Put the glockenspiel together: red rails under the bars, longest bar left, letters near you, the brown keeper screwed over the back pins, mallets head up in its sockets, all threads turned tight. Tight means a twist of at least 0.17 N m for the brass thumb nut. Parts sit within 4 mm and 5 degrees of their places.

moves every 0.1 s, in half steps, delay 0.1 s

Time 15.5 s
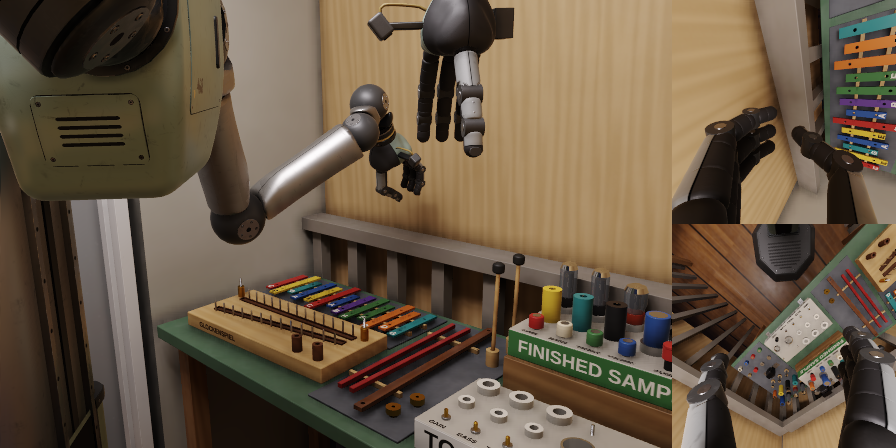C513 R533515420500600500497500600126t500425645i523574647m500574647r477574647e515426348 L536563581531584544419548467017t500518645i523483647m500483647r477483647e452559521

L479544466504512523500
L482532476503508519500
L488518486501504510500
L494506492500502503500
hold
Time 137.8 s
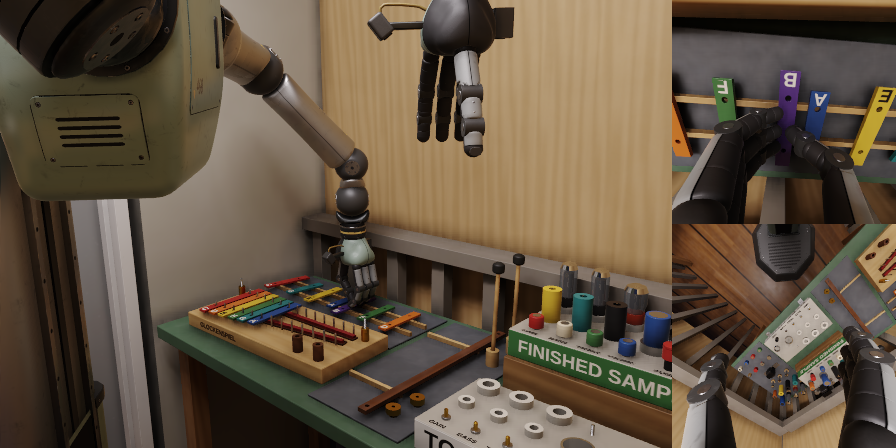C513 R533515420500600500497500600126t500425645i523574647m500574647r477574647e515426348 L506624585499600501432499573003t500511645i523490647m500490647r477490647e461494569

L497450500
L490432495
L471436475
L450450456501498502500
L437472444
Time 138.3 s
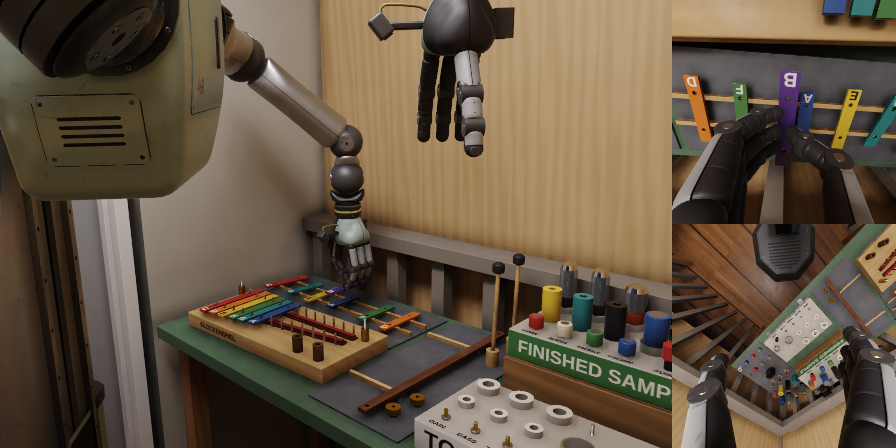C513 R533515420500600500497500600126t500425645i523574647m500574647r477574647e515426348 L503610582499600501431499573003t500511645i523490647m500490647r477490647e452487571

L427490436498498501500
Re501500504 L423498434498496501500e446484498
L426498434e446486495
L428498433499498498500e451486494
L423498434497496500500
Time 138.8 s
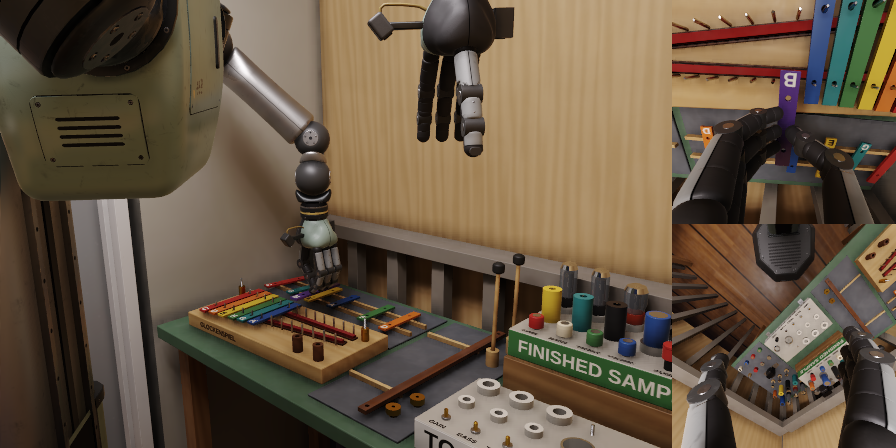C513 R533515420500600500497500600126t500425645i523574647m500574647r477574647e515426348 L483608565499600501430498571003t500511645i523490647m500490647r477490647e436481570

L431500440
L442502450498498501500
L463508468
L484512484
L495510494
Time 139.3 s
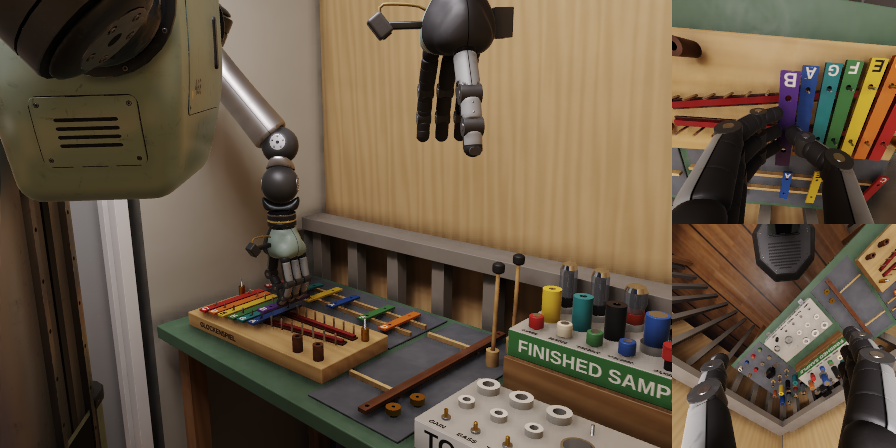C513 R533515420500600500497500600126t500425645i523574647m500574647r477574647e515426348 L469609552498600500428499569003t500511645i523490647m500490647r477490647e428478569

L496506498
hold
hold
hold
hold
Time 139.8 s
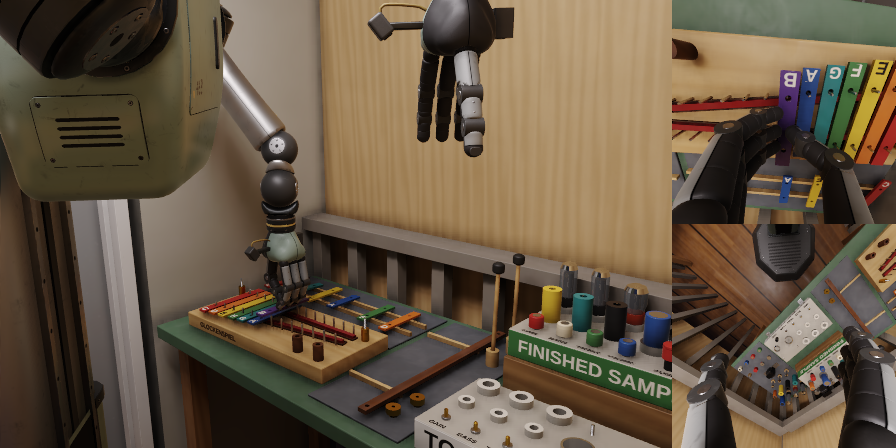C513 R533515420500600500497500600126t500425645i523574647m500574647r477574647e515426348 L469611552498600500428499569003t500511645i523490647m500490647r477490647e429478569

hold
L502506499
L502512499500498500500
L499516498
L496518498
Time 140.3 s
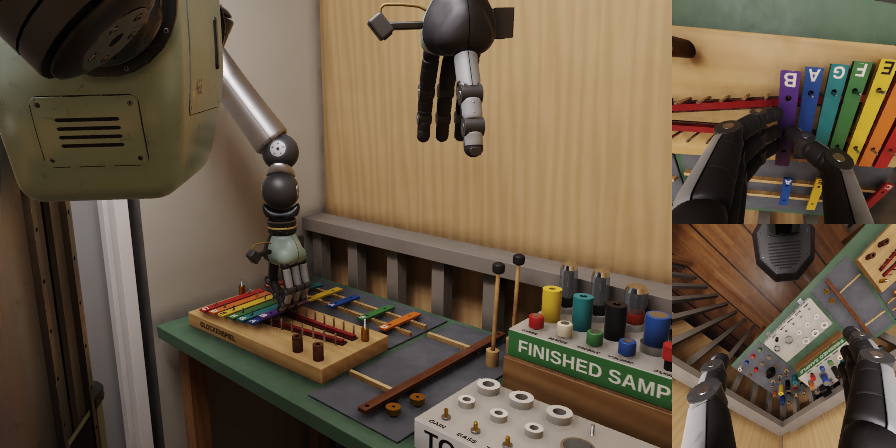C513 R533515420500600500497500600126t500425645i523574647m500574647r477574647e515426348 L469613552498600500428499569003t500511645i523490647m500490647r477490647e430479570

L496516498
L499512498
L499508498
hold
L497500497
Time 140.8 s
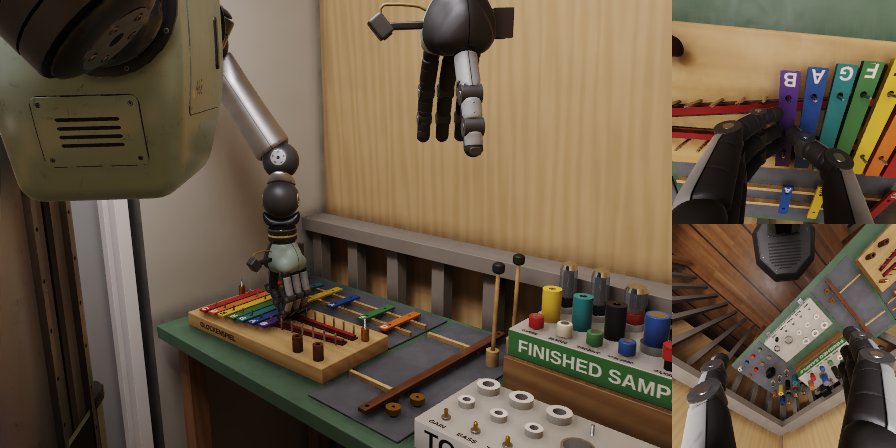C513 R533515420500600500497500600126t500425645i523574647m500574647r477574647e515426348 L469616552498600500428499569003t500511645i523490647m500490647r477490647e434481570

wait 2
Lt500491496i500504498m500505498r500505498
Lt500497498i500501499m500501499r500501499
Lt500503499i500497499m500497499r500497499
Lt500505500i500496500m500496500r500496500
Lt500506500i500496500m500496500r500495500
Lt500506501
L499492498r500499500
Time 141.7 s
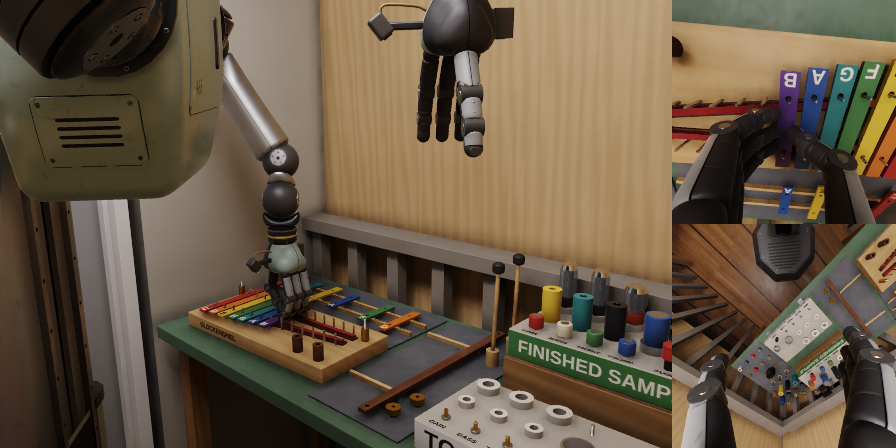C513 R533515420500600500497500600126t500425645i523574647m500574647r477574647e515426348 L469617552498600500428499569009t500514644i523487646m500487646r477487646e434481570

L499482498t500502500
L498472513502502499500t500499500
L497470537503504500500t500499500
L498478562501506502500e476494497
L498488585504508502500e481498496
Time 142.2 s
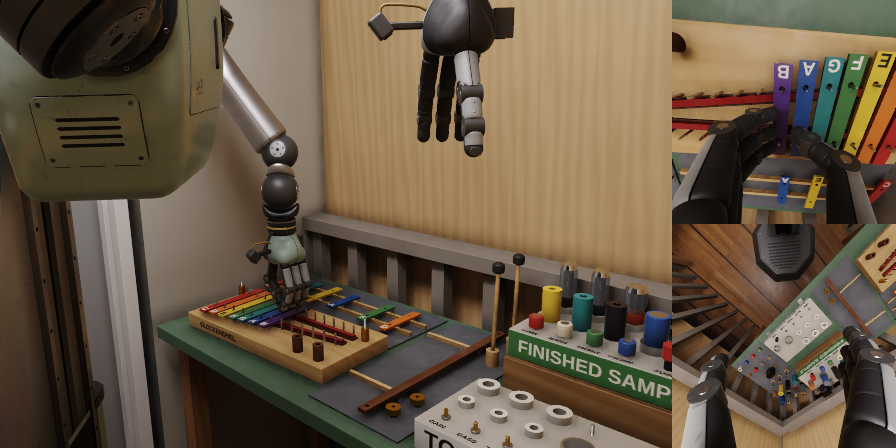C513 R533515420500600500497500600126t500425645i523574647m500574647r477574647e515426348 L469612556498600501429498570013t500516645i523486646m500486646r477486646e430478569

L496496598504510502500
L494498599503510503500
L496498600504510502500
L498498596504510502500
L496498598504510502500
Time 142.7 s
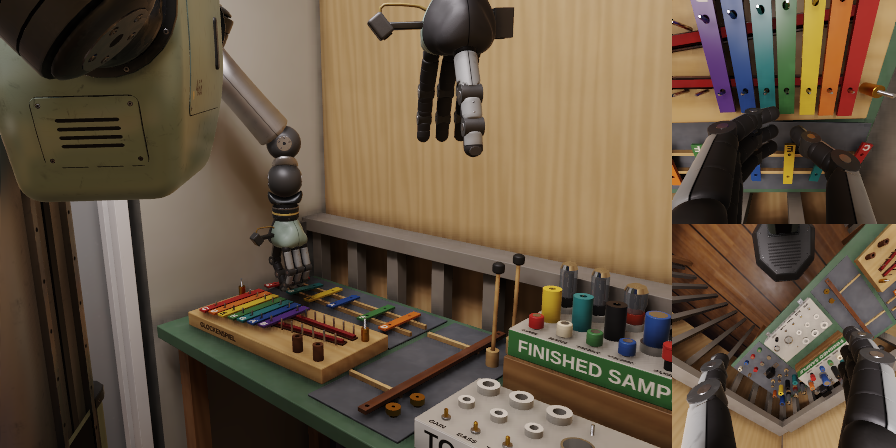C513 R533515420500600500497500600126t500425645i523574647m500574647r477574647e514426348 L468611582496600503435495576013t500516645i523486646m500486646r477486646e428478569

L494498599504508502500
L497498599507508502500
L496498598507510502500
L496498598504510502500
L496498598504510502500
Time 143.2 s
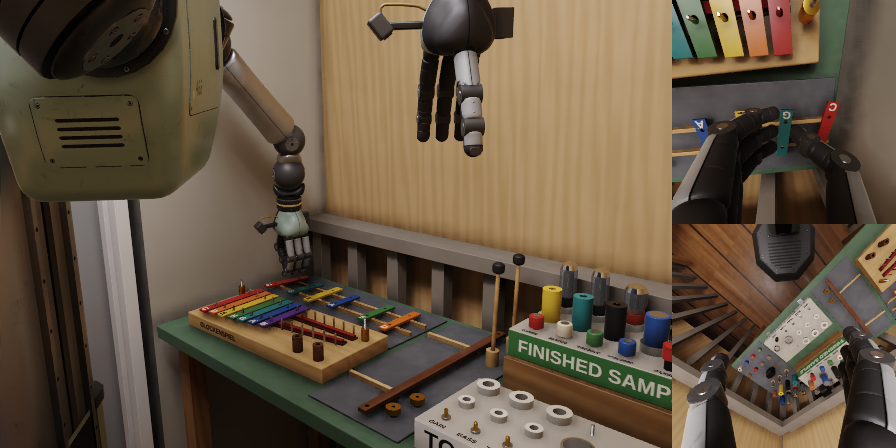C513 R533515420500600500497500600126t500425645i523574647m500574647r477574647e514426348 L467611610495600507442491581013t500516645i523486646m500486646r477486646e436481570

L495510588504508502500
L496532566504506502500
L497540539503504500500
L496530514
L497516500
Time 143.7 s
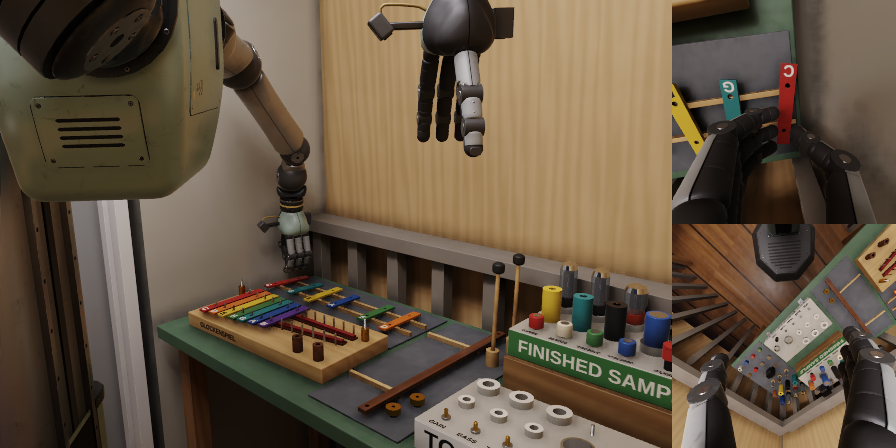C513 R533515420500600500497500600126t500425645i523574647m500574647r477574647e514426348 L467616631494599509448489585013t500516645i523486646m500486646r477486646e451492570

L497508497
L497502497
hold
hold
L499508498
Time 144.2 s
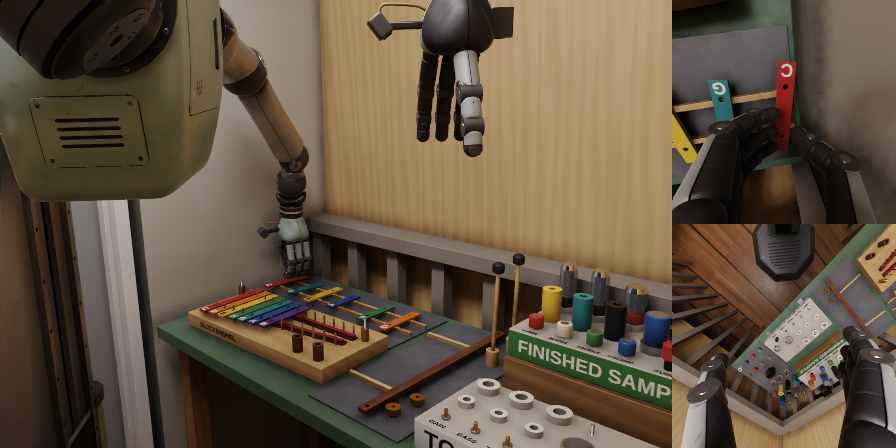C513 R533515420500600500497500600126t500425645i523574647m500574647r477574647e514426348 L467619631494599510448488584013t500516645i523486646m500486646r477486646e453494570

L497520497
L499522496
L499518496
L501508492
L507502486
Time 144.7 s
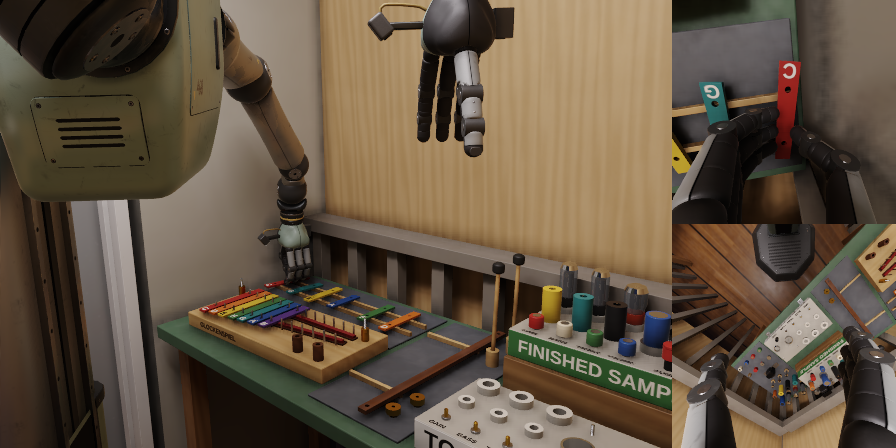C513 R533515420500600500497500600126t500425645i523574647m500574647r477574647e514426348 L467624631494599510448488584013t500516645i523486646m500486646r477486646e455499569

L511502483
L514500483498502501500t500499500r500498501
L511492485
L508486488r500498501
L503478495
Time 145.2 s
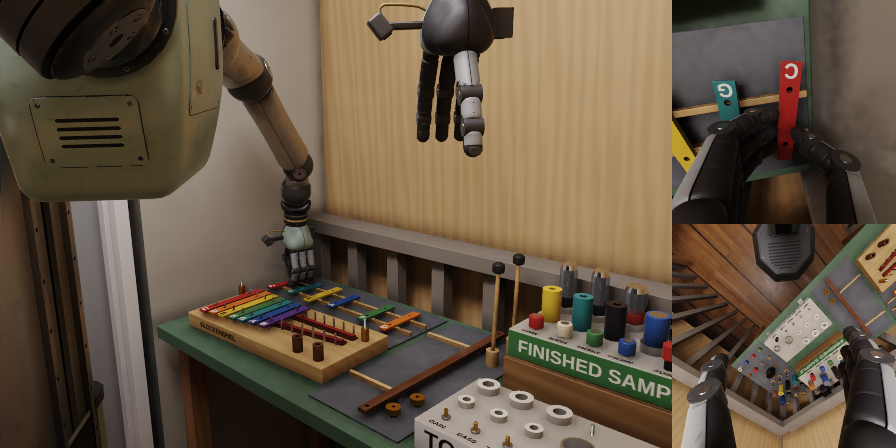C513 R533515420500600500497500600126t500425645i523574647m500574647r477574647e514426348 L470624628493599510448488585013t500517645i523485646m500486646r477486647e455497569

L497476497
L496480498r500500499
L497488497
hold
hold
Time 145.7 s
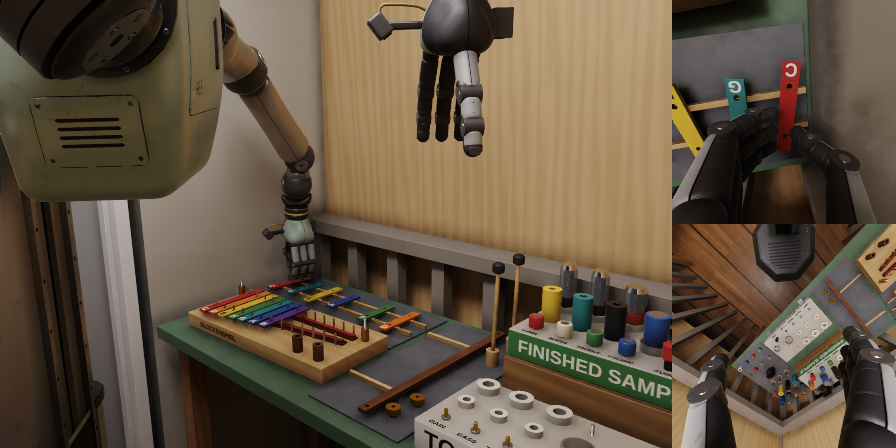C513 R533515420500600500497500600126t500425645i523574647m500574647r477574647e514426348 L470619628493599510448488585012t500516645i523485646m500486646r477486646e453494570

hold
L499498498
hold
hold
L492494499496500495500
L484492500492500494500
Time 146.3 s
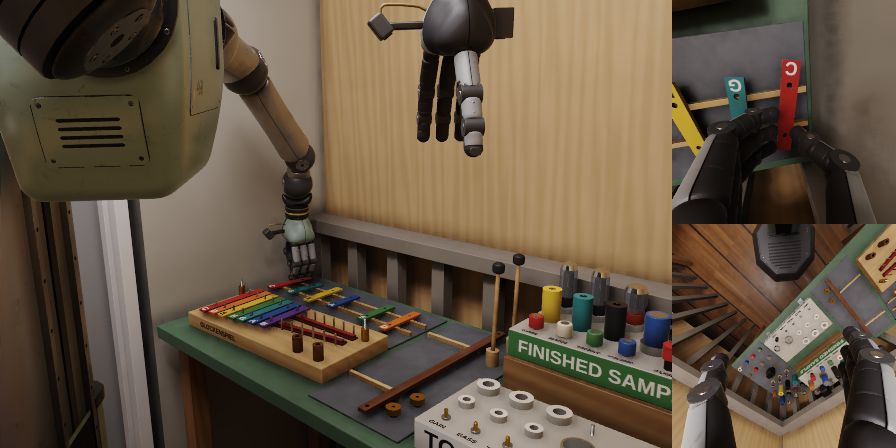C513 R533515420500600500497500600126t500425645i523574647m500574647r477574647e514426348 L470619628493599509448488585012t500516645i523485646m500486646r477486646e453494570

L482490500489500493500
L486492499489500493500
L489494499
L493496498496500498500
L497496497
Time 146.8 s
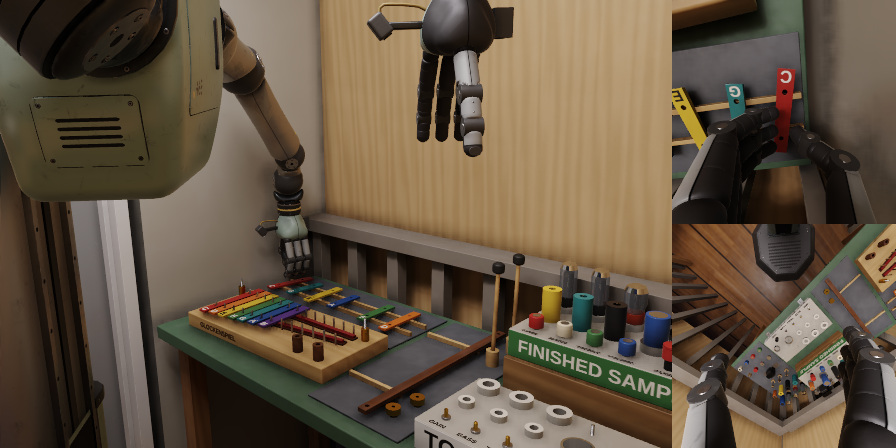C513 R533515420500600500497500600126t500425645i523574647m500574647r477574647e514426348 L467618628498600502448498585012t500516645i523485646m500486646r477485646e452494570

hold
hold
hold
hold
L498508494
L497520490
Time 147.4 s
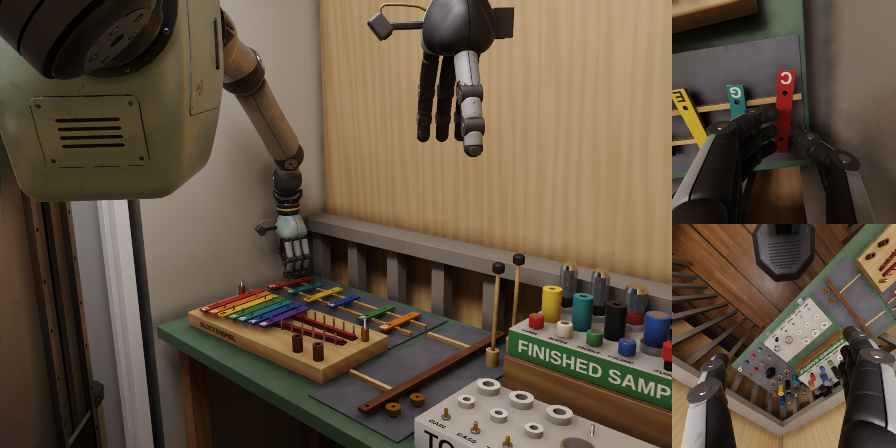C513 R533515420500600500497500600126t500425645i523574647m500574647r477574647e514426348 L467619628499600501448499585012t500516645i523485646m500486646r477485646e452495570

L497520490
L498514494
L497510497
L499504498
hold
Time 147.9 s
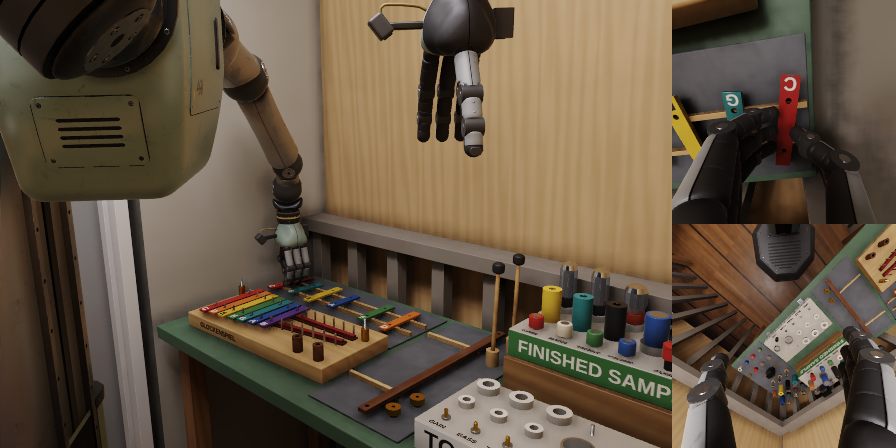C513 R533515420500600500497500600126t500425645i523574647m500574647r477574647e514426348 L467623627499600501448499585012t500516645i523485646m500486646r477485646e453497569

hold
L497498497t500498500i500501500m500501500
Lt500495500i500504500m500505500r500504500
Lt500495500
Lt500495500i500504500m500505500
Lt500494500i500505501m500506500r500504501
Lt500495500m500506500r500504501
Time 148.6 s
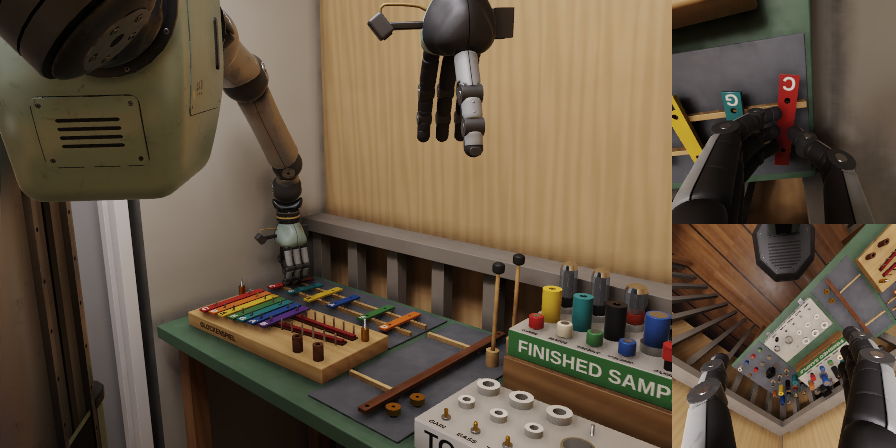C513 R533515420500600500497500600126t500425645i523574647m500574647r477574647e514426348 L467623627499600501448499585005t500512645i523489646m500489647r477489646e453498569

Lt500499500i500501500m500503500r500504501
Lt500497498i500502498r500501499
Lt500493497i500504498m500504498r500503498
Lt500489495i500506498m500506497r500504497
Lt500488495m500507497r500505498
hold
Li500507497
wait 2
L499488498
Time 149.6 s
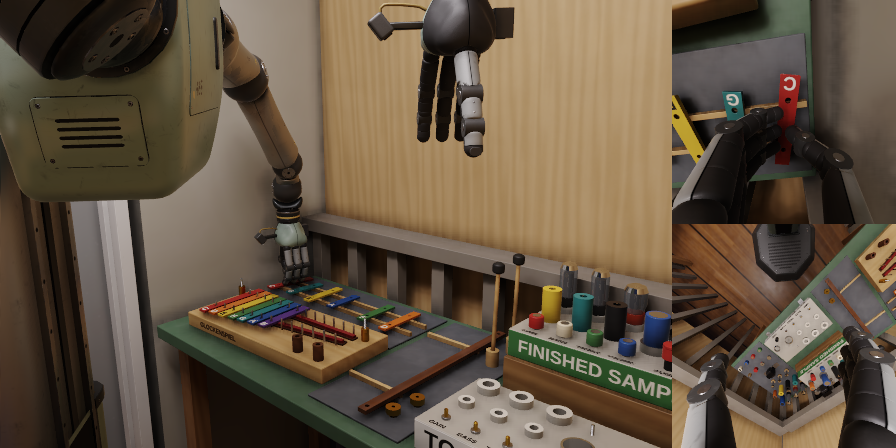C513 R533515420500600500497500600126t500425645i523574647m500574647r477574647e514426348 L467623627499600501448499585003t500511646i523490647m500490647r477490647e453498569

L499472498
L499442498502500499500
L500422487
L501434452500496500500
L506458417500492500500
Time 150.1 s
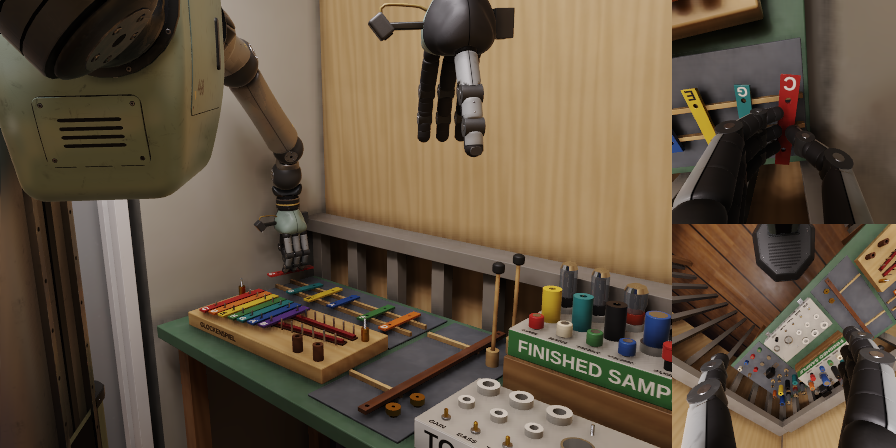C513 R534515420500600500497500600126t500425645i523574647m500574647r477574647e514426348 L467613626499600501448499585003t500511646i523490647m500490647r477490647e446488571

L508478401500490500500
L509492396500490500500e455478496
L511500392498490501500e462486495
L509500393497490500500
L506498395497490500500
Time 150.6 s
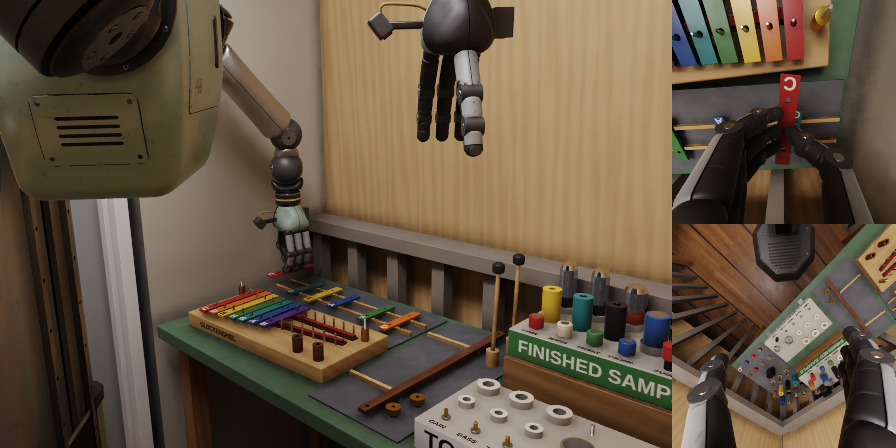C513 R533515420500600500497500600126t500425645i523574647m500574647r477574647e515426348 L469608600499600502441498581003t500511646i523490647m500490647r477490647e431478570

L508498394500490500500
L508498394500490500500
L508498394497490500500
L508498394497490500500e504510502
L508500394498492501500e510514502
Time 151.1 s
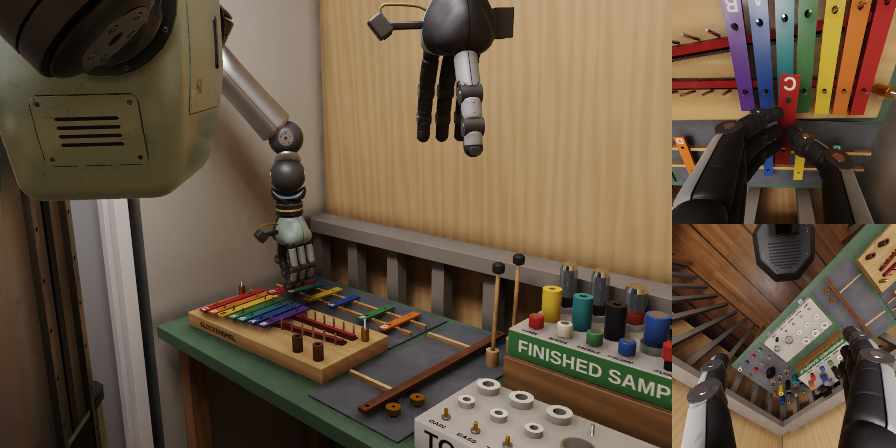C513 R533515420500600500497500600126t500425645i523574647m500574647r477574647e515426348 L472608572499600501433498575003t500511646i523490647m500490647r477490647e428476569

L507500403500492500500
L504502415500492500500
L503506445
L500514472497498500500
L498512491
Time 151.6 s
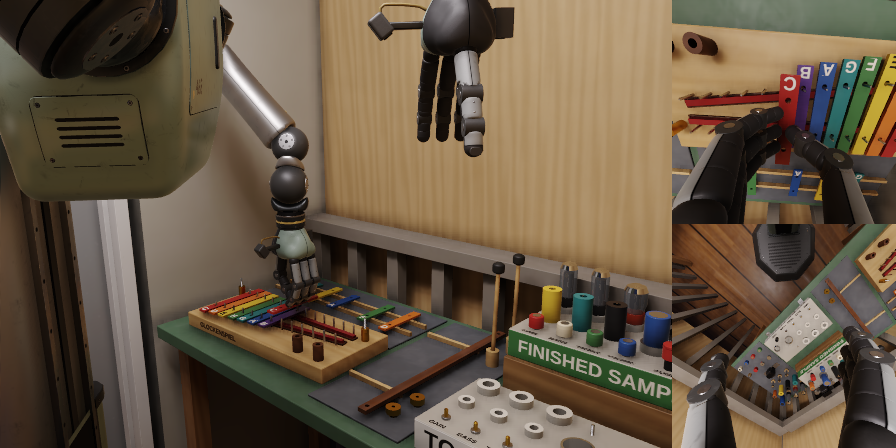C513 R533515420500600500497500600126t500425645i523574647m500574647r477574647e515426348 L474609549498600501429498570003t500511646i523490647m500490647r477490647e433479570

L497506497
L497500497
hold
hold
hold
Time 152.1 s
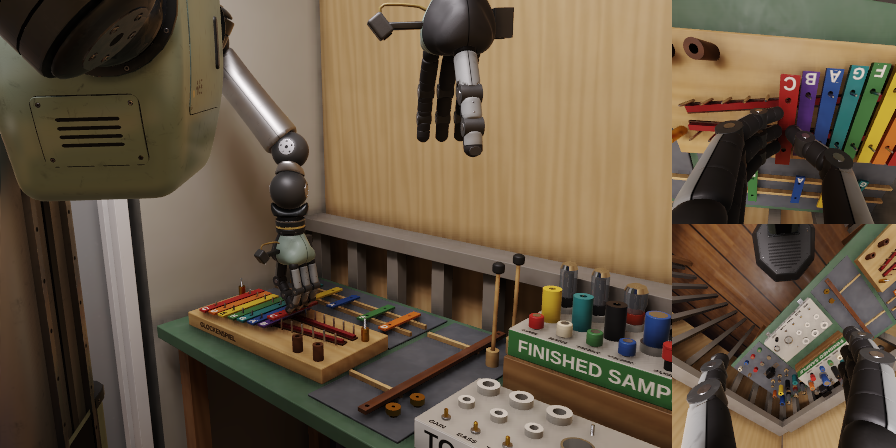C513 R533515420500600500497500600126t500425645i523574647m500574647r477574647e515426348 L474611548499600500428499570003t500511646i523490647m500490647r477490647e434480570

L499498498502500499500
hold
hold
L500504500500498500500
L501512502
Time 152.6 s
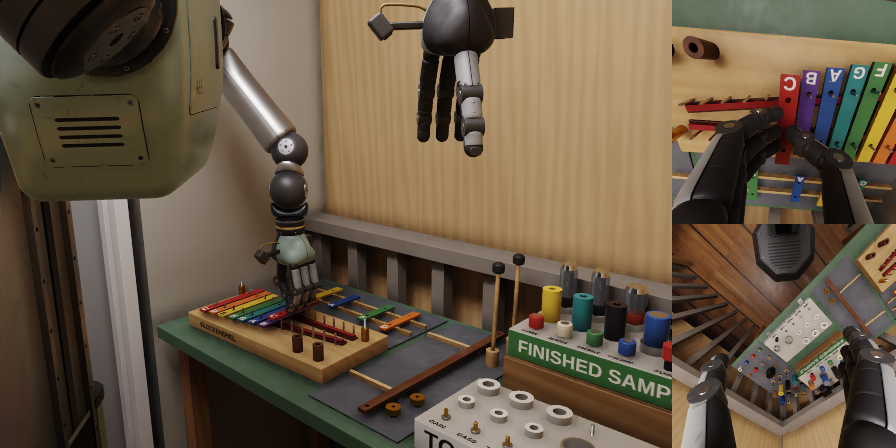C513 R533515420500600500497500600126t500425645i523574647m500574647r477574647e515426348 L474611548499600501428499569003t500511646i523490647m500490647r477490647e435480570

L500516500
L499516498
L499514498
L499512498
L497508497
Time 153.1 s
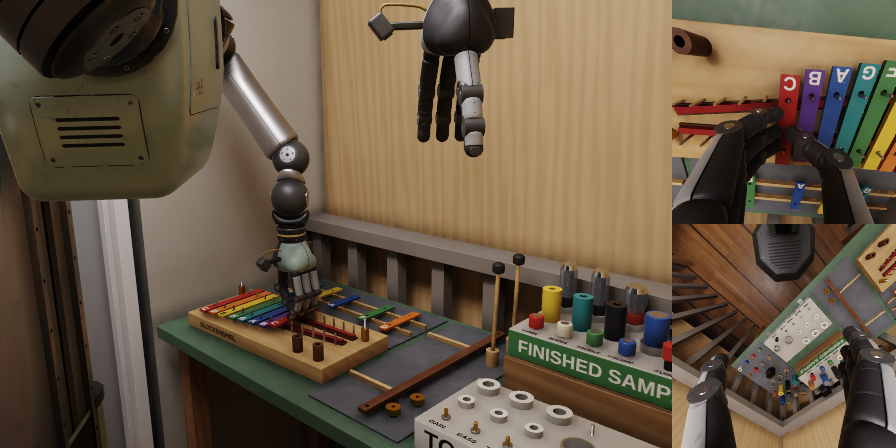C513 R533515420500600500497500600126t500425645i523574647m500574647r477574647e515426348 L475615548499600500428499569003t500511646i523490647m500490647r477490647e438482571

L497504497
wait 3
Lt500490496i500506498m500506498r500505498
Lt500496497i500502498m500502498r500501498
Lt500503499i500497499m500497499r500497499
Lt500505500i500496500m500496500r500496500
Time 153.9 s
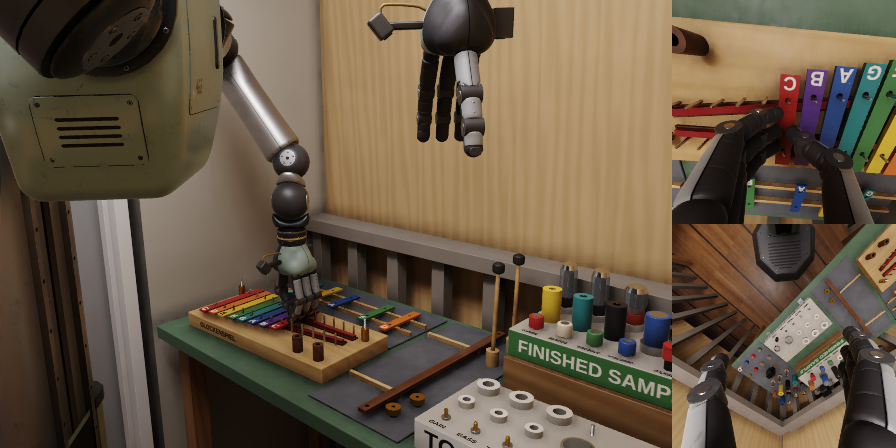C513 R533515420500600500497500600126t500425645i523574647m500574647r477574647e515426348 L475617548499600501428499569003t500511645i523490647m500490647r477490646e439483571

Lt500506500i500495500m500495500r500496500
Lt500506500i500497500m500497500
Lt500506500r500499500
Lt500503500
L499492498t500500501
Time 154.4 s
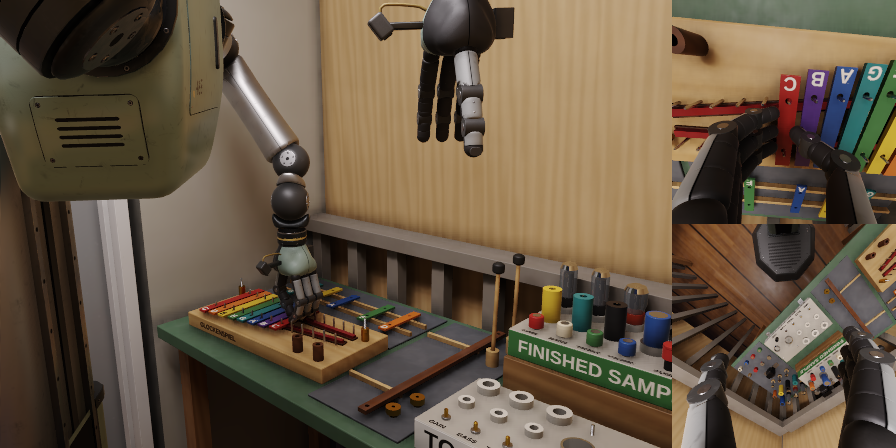C513 R533515420500600500497500600126t500425645i523574647m500574647r477574647e515426348 L475617548499600501428499569013t500517644i523486646m500486647r477486646e439483571

L499478498
L516470500t500499500
L546472505
L576480509501502502500
L597492512501504502500
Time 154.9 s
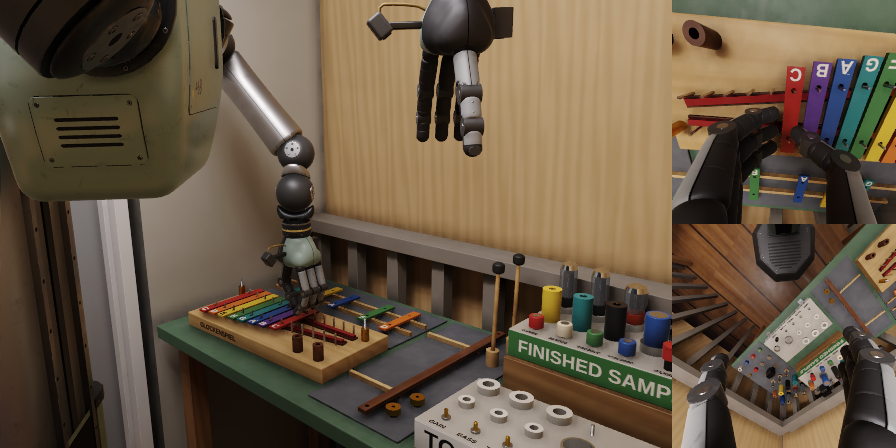C513 R533515420500600500497500600126t500425645i523574647m500574647r477574647e515426348 L479612549499600500428499569013t500516645i523486646m500486647r477486646e438482571

L608498513
L605498513500502500500
L604498512502504499500
L604498512502504499500e585524486
L596506511e584522482
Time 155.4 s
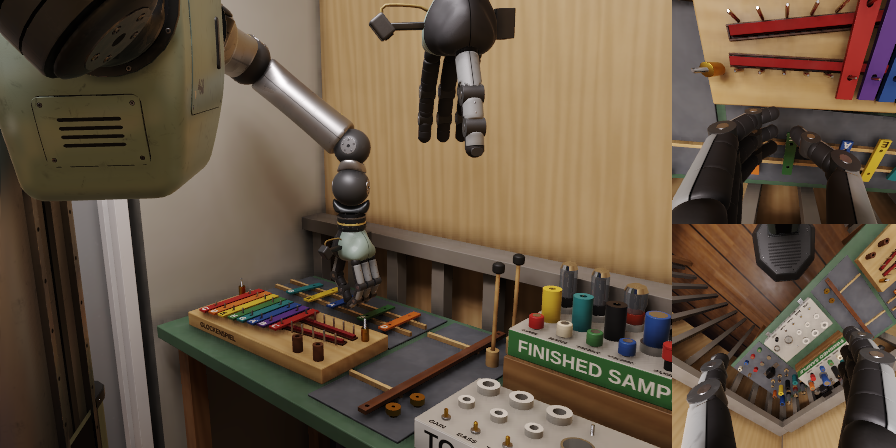C513 R534515420500600500497500600126t500425645i523574647m500574647r477574647e515426348 L508611553499600501430499571013t500516645i523486646m500486647r477486646e457490570

L587522510502502499500e584526476
L559532505
L527528501500502500500
L503520500
L496510498
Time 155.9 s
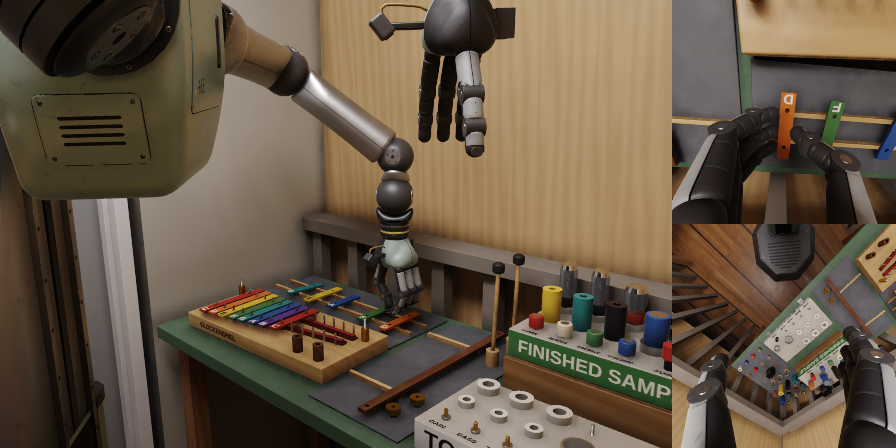C513 R534515420500600500497500600126t500425645i523574647m500574647r477574647e515426348 L527617556498600501431498572013t500516645i523486646m500486647r477486646e474495565

L496504498
hold
hold
hold
hold
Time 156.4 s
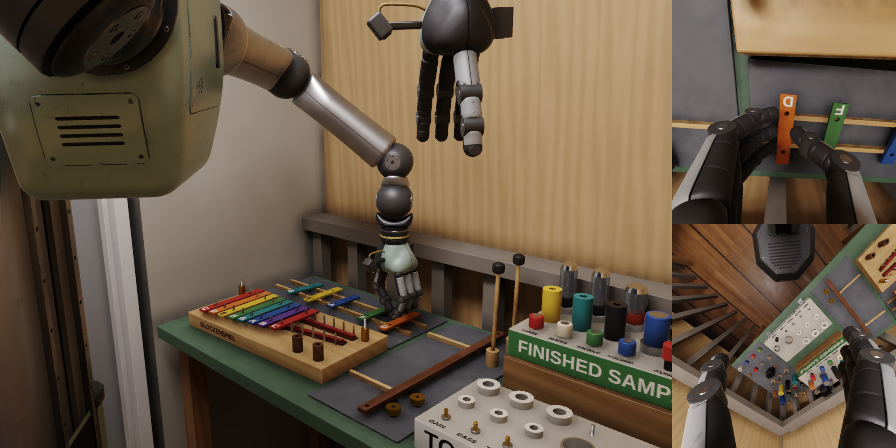C513 R533515420500600500497500600126t500425645i523574647m500574647r477574647e515426348 L527619556498600501431498573013t500516645i523486646m500486647r477486646e475496564

hold
hold
hold
L498508501
L498518504502502499500
L497520503
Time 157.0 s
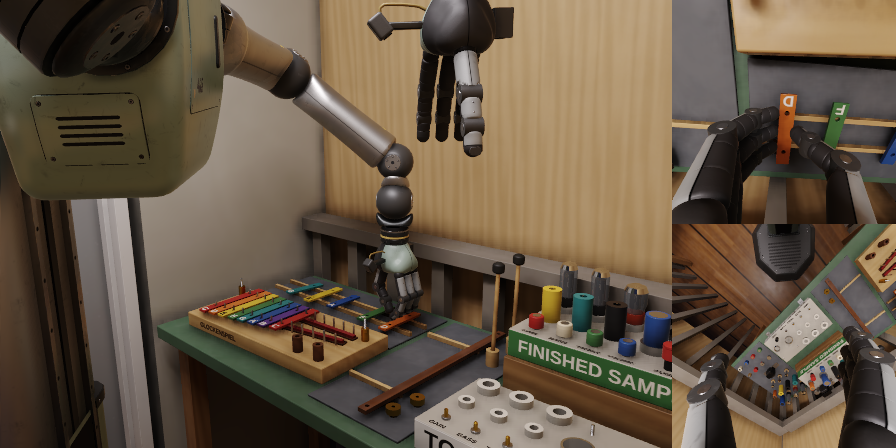C513 R533515420500600500497500600126t500425645i523574647m500574647r477574647e515426348 L527621556498600501431498573013t500516645i523486646m500486647r477486646e476497564

L498516501
L499510498
hold
L497500500
hold
